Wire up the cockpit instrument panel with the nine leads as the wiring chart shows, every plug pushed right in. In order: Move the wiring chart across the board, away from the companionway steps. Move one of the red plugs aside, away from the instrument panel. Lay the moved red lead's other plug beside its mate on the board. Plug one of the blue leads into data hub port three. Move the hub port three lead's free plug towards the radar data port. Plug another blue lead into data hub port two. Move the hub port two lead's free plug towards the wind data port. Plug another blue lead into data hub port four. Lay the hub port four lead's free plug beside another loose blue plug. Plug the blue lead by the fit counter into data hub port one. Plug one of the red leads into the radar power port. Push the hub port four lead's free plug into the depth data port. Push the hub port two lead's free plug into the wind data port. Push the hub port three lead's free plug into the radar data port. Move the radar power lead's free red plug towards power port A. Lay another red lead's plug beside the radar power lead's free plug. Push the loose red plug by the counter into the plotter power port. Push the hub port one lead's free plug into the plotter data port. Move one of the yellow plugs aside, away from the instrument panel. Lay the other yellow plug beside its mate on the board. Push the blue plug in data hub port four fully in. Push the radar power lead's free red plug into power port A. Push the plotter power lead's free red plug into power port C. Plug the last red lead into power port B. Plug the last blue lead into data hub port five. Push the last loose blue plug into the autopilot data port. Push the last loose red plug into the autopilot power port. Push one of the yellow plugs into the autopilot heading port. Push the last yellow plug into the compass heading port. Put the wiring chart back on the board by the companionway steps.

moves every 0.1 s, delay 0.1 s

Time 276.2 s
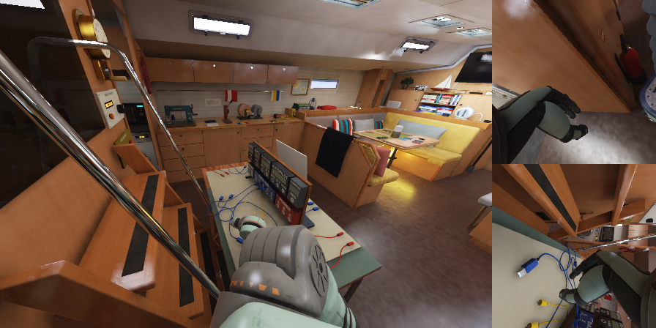C528 R502645378533575558413500549014t513521605i513558606m505537562e556622289 L447725153500600501591501458023t512478604i518443605m504443605e501619127 E425527

B497517500
B497507500
B491496500
B480488501
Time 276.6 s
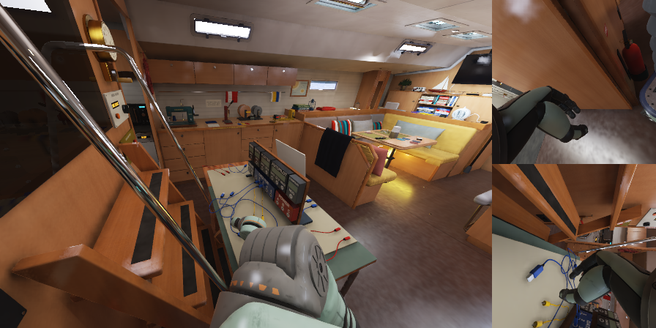C527 R502643379533574559413500549014t513521605i513558606m505537562e556623293 L447726155500600502591501458023t512478604i518443605m504443605e502620131 E425527

B468481501
L505497501 B459475501
B452472502
R502497497 B448471502
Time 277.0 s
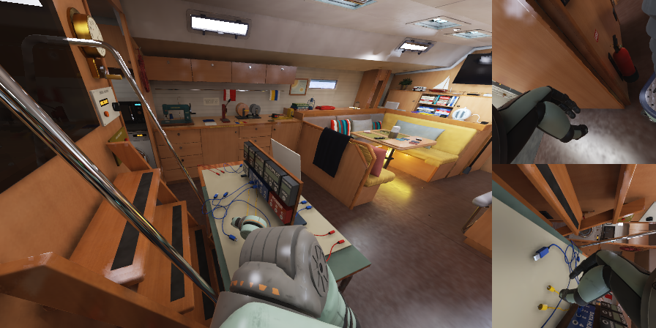C528 R503645378533575558413501549014t513521605i513558606m505537562e558622289 L448725153500600501591500458023t512478604i518443605m504443605e504619127 E425527

B448470501
B451471501
B457475502
B465480502
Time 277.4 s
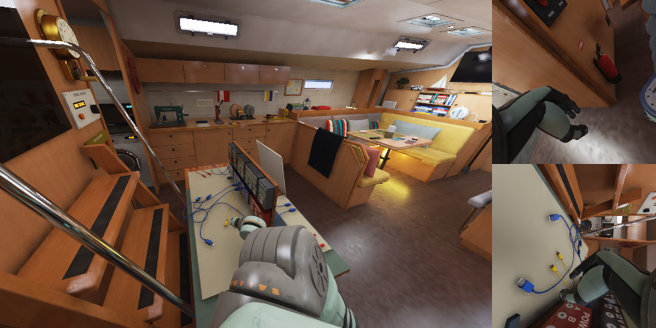C528 R501644378532575558413500549014t513521605i513558606m505537562e555623290 L446725153499600501591501458023t512478604i518443605m504443605e500619128 E425527

B475486501
B487492500
hold
hold
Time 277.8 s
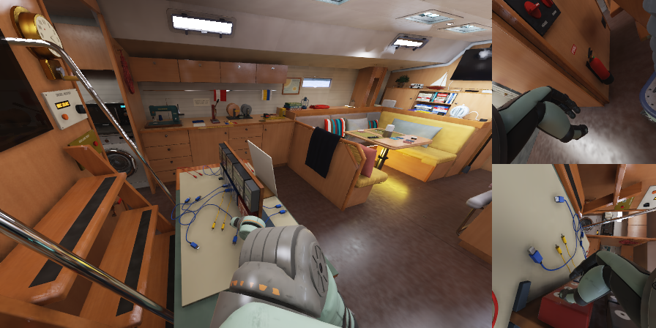C528 R500644378532575558413500549014t513521605i513558606m505537562e552623289 L445725153499600501591501458023t512478604i518443605m504443605e498619127 E425527

hold
hold
hold
hold
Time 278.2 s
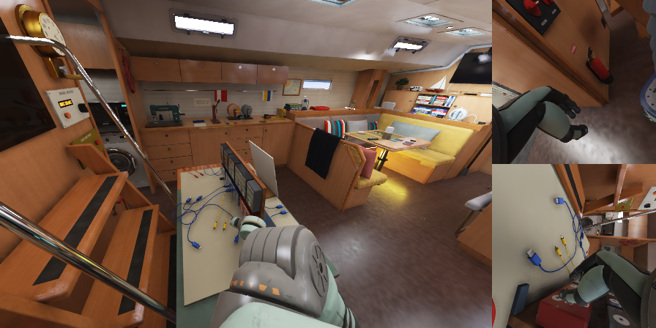C528 R502644378533574558413500549014t513521605i513558606m505537562e557623290 L448726153500600501591500458023t512478604i518443605m504443605e503619128 E425527

hold
hold
hold
E501509
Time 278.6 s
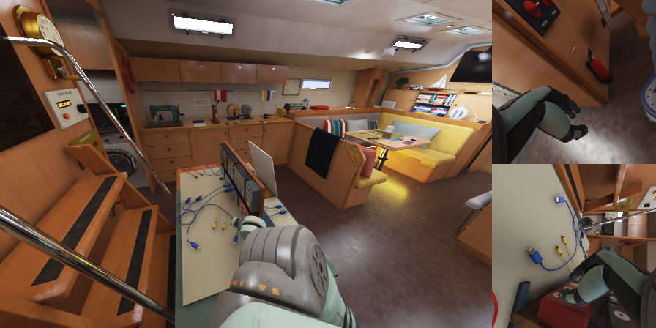C528 R502644378533575558413500549014t513521605i513558606m505537562e555623290 L447725153500600501591501458023t512478604i518443605m504443605e501619128 E425527

E504531
E507555
E508565
E506553
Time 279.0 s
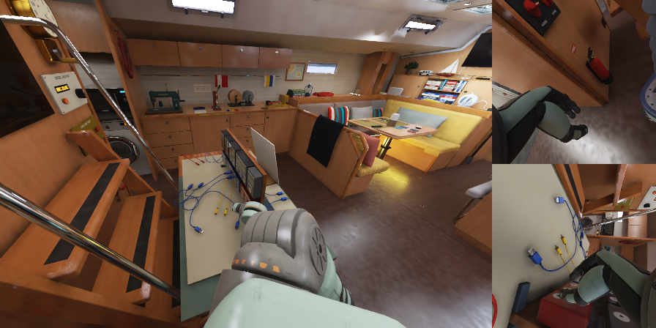C532 R503643378533574558413500550014t513521605i513558606m505537562e556621289 L446724154500600501590501457023t512478604i518443605m504443605e501618128 E425532

hold
hold
hold
hold
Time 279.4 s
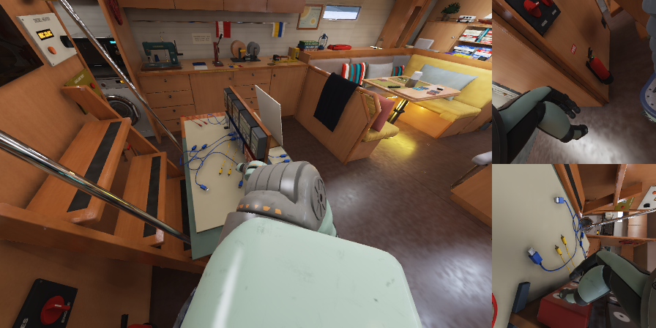C544 R507638380535574557414500552014t513521605i513558606m505537562e558616290 L444719157500600501589501455023t512478604i518443605m504443605e498613130 E427544

hold
hold
R498499500500501500500t500501500i500499500
R494496500500504500500e494504504
R488493499500509500500e487507509
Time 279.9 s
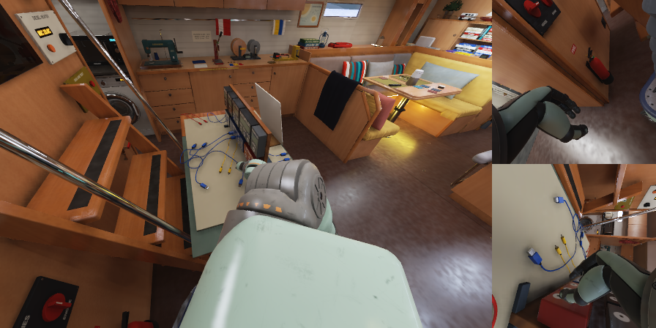C545 R506638380535575556415500553013t513521605i513557606m505537562e557616290 L444719158500600501589501455023t512478604i518443605m504443605e498613130 E427544

R479490499500516499500e470515513
R470487498500522500500e452521518
R464487498500527500500e439521522
R461489498500530499500e432517524
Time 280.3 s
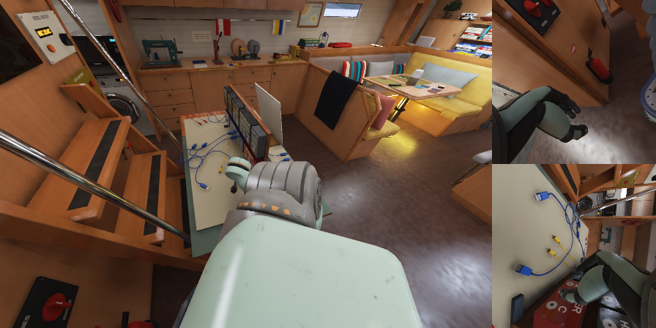C545 R498634379547575547429500570012t513522605i513557606m505537562e545622296 L444719158500600501589501455023t512478604i518443605m504443605e498613130 E427544

R459492497500530499500e429509523
R458495497500530500500e426504516
R458497497500530500500e421498507
R459500497500530499500e421490502
